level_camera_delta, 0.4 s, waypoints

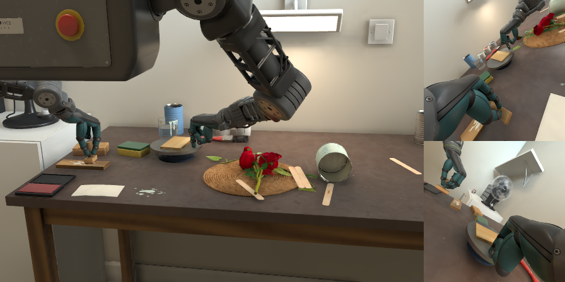R -67 447 1432, -37 89 27, -72 -45 52, 0, tips 21 44 80, 18 42 122, 6 43 75, -10 40 66. L -366 421 1307, 1 100 0, -58 1 -82, 2, tips 16 -35 124, 24 -51 125, 7 -53 126, -10 -41 59. Base. Camera 502, -1 29 96, 100 2 0

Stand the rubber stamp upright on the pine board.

R501502499500500500500t500500500i500497499m500500500r500500500 L578467550500500500498t500489496i499505498m499508496r500499496 B500500500
